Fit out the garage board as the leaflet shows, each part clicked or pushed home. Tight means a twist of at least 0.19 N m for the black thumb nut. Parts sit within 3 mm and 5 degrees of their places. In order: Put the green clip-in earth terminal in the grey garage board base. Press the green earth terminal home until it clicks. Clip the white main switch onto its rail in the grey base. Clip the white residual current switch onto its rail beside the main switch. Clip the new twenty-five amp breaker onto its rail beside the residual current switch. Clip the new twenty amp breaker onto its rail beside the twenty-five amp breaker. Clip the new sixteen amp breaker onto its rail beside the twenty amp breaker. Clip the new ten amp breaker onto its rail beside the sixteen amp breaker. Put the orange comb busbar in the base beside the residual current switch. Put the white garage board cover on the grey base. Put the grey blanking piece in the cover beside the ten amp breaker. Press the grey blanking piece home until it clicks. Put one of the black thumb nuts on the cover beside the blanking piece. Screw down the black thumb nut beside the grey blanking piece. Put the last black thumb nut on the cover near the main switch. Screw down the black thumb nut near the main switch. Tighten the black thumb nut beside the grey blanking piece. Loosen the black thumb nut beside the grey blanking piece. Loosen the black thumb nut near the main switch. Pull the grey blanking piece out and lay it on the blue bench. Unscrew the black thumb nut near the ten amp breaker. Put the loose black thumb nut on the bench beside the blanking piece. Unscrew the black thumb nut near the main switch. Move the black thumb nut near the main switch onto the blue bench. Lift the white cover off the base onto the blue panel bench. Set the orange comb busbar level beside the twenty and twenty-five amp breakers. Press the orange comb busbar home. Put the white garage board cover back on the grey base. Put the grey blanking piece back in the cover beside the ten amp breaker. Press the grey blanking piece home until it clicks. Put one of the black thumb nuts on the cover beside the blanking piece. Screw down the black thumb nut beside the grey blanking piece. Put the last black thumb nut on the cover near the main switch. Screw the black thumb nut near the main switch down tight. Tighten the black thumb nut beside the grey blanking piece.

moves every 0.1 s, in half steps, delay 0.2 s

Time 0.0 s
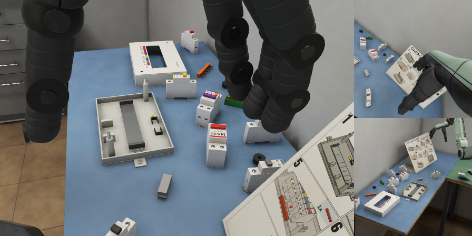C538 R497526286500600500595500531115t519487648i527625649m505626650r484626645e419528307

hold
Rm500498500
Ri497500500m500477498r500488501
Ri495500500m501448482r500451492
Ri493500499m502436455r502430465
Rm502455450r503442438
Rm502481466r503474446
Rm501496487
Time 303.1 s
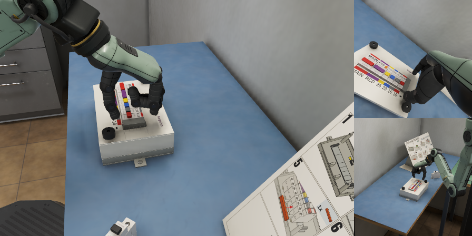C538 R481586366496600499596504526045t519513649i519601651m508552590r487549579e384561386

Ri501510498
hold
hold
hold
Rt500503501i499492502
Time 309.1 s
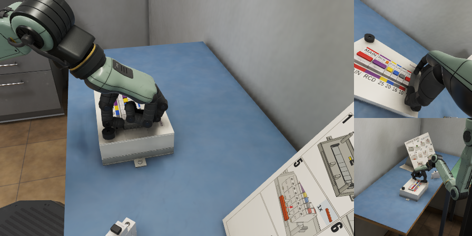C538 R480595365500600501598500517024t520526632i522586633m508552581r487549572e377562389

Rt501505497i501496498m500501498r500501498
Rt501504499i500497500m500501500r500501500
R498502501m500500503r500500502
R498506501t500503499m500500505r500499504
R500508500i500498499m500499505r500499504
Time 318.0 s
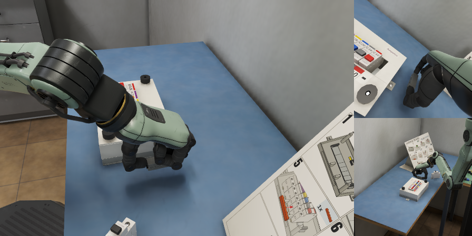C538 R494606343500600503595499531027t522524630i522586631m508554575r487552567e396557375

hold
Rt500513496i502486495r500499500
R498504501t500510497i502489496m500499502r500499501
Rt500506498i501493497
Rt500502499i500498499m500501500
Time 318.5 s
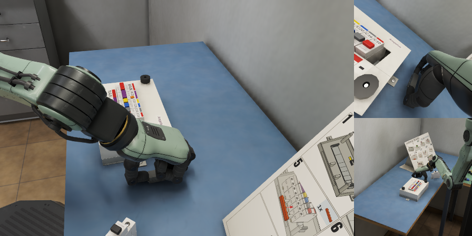C538 R495610343501600503595498532026t522525629i522586631m508554575r487552567e396557375

R498502501t500499500i500501500m500501498r500501499
hold
Rt500498500i500501500
R498500501t500498500i500502500
R498496501t498496503i499503500
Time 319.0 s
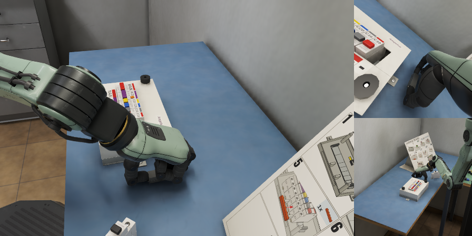C538 R495610343501600503595499532027t522524629i522587631m508554575r487552567e396557375

R500488500t498492509i498507506m500499504r500498504
R500480500t500491509m500499507r500498506
R500462500t498497504i499503504m500500507r500499506
R500448500t499502499m500500507r500499507
R500458500m500500506r500499506
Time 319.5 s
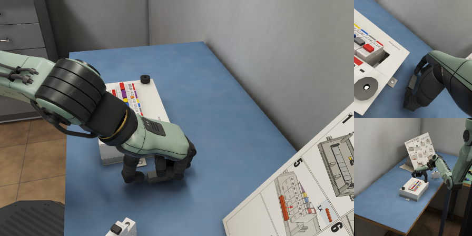C538 R495606343501600503595499532040t521515638i520594637m508553581r487550573e396557375

R500478500t501502498m500499506r500498505
R500490500
hold
hold
hold
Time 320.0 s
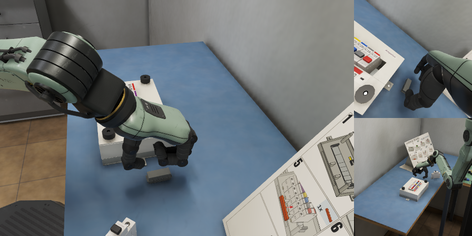C538 R494599343500600503595499532035t521519635i520594637m508553589r487548579e397557374

Rt500499501i500501501
Rt501494507i499508508
Rt503483512i499519512
Rt496475511i499526509
Rt497478505i500520503
R500500500t501487500i501510499
Rt501494499
hold
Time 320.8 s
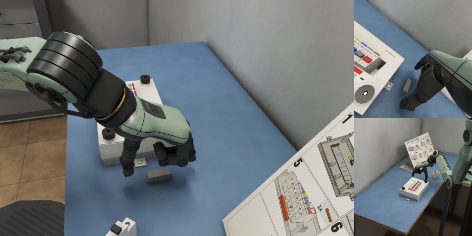C538 R494599343500600503595499532078t519491648i519624649m508553589r487548579e397557374

Ri500503499
hold
hold
hold
R484480509t500505501i500499500
R464458520497500500500t500509501i500495501
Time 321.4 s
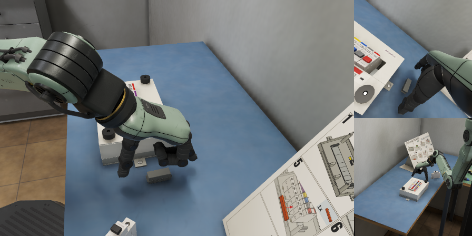C538 R495599343501600503595499532082t520487647i520623649m508553589r487548579e397557374

R438446531t500511501i500493501
R418444543498498501500t500511500i500494499
R414452544498498504500t499510500i499496498
R426466539t499510500
R446488529t500511500i500496499
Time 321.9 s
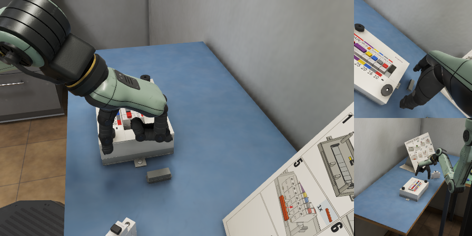C538 R480587350501600500595499532061t520501649i520611652m508553589r487548579e384560382

R466506518500498503500t500511500i500493500
R482510510t500511500i500490500
Rt500510500i500490500
R500500500t500509500i500490500
Rt500508500i500489500
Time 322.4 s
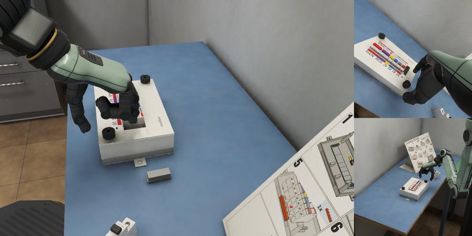C538 R469585356500600499594501533040t519518649i519600650m508553589r487548579e377562387

Rt500507500i500489500
Rt500502500i500495500
Rt500502500i500495500
Rt501503499i501495499
Rt501500500i500499500
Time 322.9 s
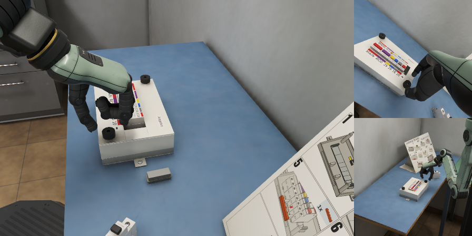C538 R469585356499600500594501533023t519527649i520587650m508552589r487548579e378562387

Rt500501500i500498500
Rt500510498i501490498m500500498r500500498
Rt499500500i499500500m500500501r500500501
Ri500502501m500500501r500500501
Ri499505501
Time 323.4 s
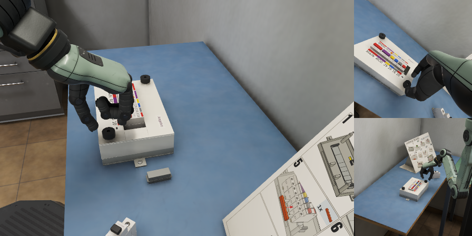C538 R469585356499600500594501533013t520534648i521579649m508552588r487548579e378562387

R500502500
R500516500502500499500
R500528500t501500500
R498530501
R497524500
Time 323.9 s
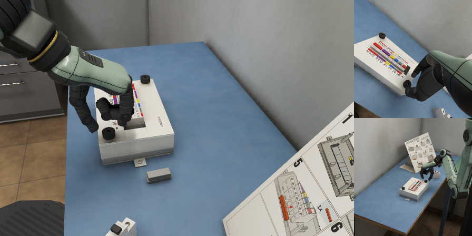C538 R469588356500600500594500533020t519529648i520584650m508552590r487548580e377562387

R497512500499500498500
R500502500
hold
hold
Rt500503500i500498500
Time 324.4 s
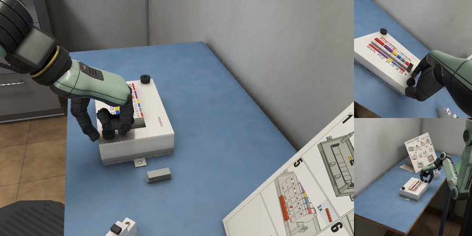C538 R469592356500600500594500533020t520529648i520583650m508552590r487548580e375562388

Rt500504500i501496500
Rt500504500
Rt499504500i500496500
Rt500503500i500496500
Rt500503500i500496500
Rt500499500i500496500
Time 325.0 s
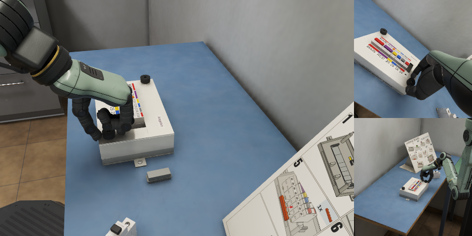C538 R469592356500600500594500533013t519534648i521579650m508552590r487548580e375562388

Ri500496500
Rt500501500i500499500
R500502500t501505499i501496499m500500499r500500499
Rt501509498i501493498m500500496r500500496
Rt501511497i501491497
R500500500t501510498m500500496r500500496
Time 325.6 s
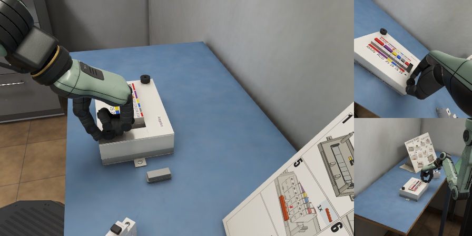C538 R469592356500600500594500533010t520535648i521575650m508553588r487548578e375562388

Rt501510498m500500496r500500497
Rm500500496r500500497
Rm500500496r500500497
Rm500500496r500501497
hold
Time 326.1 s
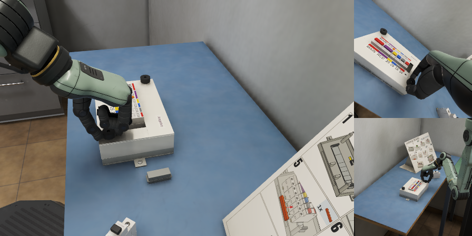C538 R469592356500600500594500533009t520536648i521575650m508553582r487548573e375562388

Rm500500497r500501497
hold
Rm500501497r500501498
hold
Rr500502499
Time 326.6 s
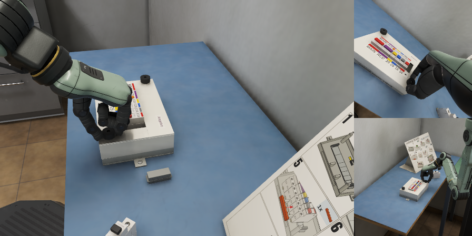C538 R469592356500600500594500533009t520536648i521575650m508553577r487550569e375562388

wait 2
Rt500505499i500496499
Rt500501500i500499500r500499500
Rt500499500i500501500
hold
Rt500499500i500501500
Rt500499500i500501500
Rt500497500i499503500
hold
Rm500499503r500499503
Ri500501500m500499506r500499505
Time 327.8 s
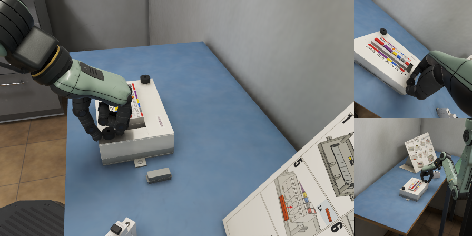C538 R469592356500600500594500533015t519532649i520579650m508554576r487551568e375562388

Ri500501500m500499505
hold
hold
R500500500500502500500
R500500500500518500500
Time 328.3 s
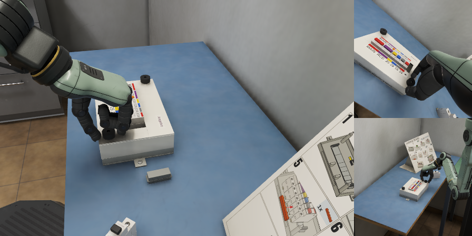C538 R469592356500600500594500533016t519531649i520581650m508552581r487550573e375562388

R500500500500536500500
R498500501500542500500
R498500501500542500500
R498500501500540500500m500500501
R500500500499536498500m500500503r500499502
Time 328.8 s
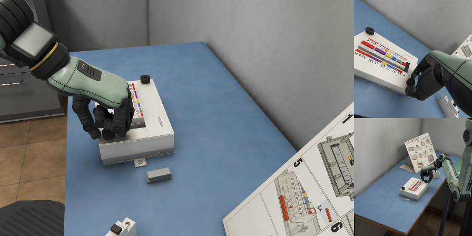C538 R469592356500600500600500503016t519531649i520581650m508552581r487550573e370562393

R500500500499532498500i500501500r500499503
R500500500500530500500m500500503r500499504
R500500500500532500500m500500503r500500503
R501500502498532501500r500500503
R501500502498530501500m499500503
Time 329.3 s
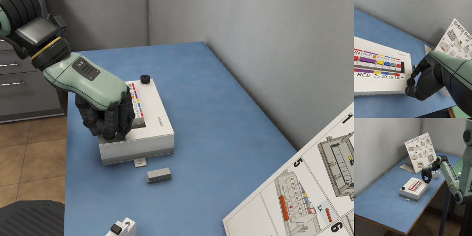C538 R469592356500600500596500471017t519531649i520582650m508552585r487549577e365562395

R500500500500530500500
R500500500500530500500m500500502r500500501
R500500500500530500500
R500500500500528500500
R500500500500526500500m500501501
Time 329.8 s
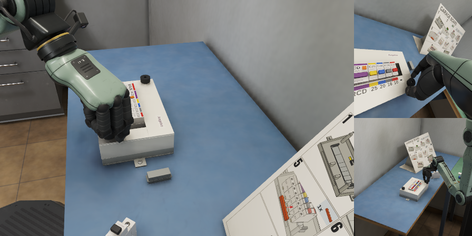C538 R469592356500600500583500445017t519531649i520582650m508552588r487549579e364562395

R500500500500516500500
hold
hold
hold
hold
Rm500500501
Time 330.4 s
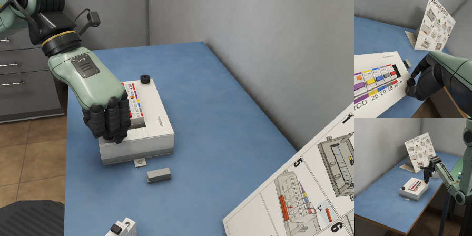C538 R469592356500600500576500435017t519531649i520582650m508553590r487549579e364562394

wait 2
Rt500502500i499499500
Rt500505500i500496500
hold
Rt500505500i500496500
Rt500499500i500496500
Ri500496500
Ri500495500
Rt500505499i500498499m500500499
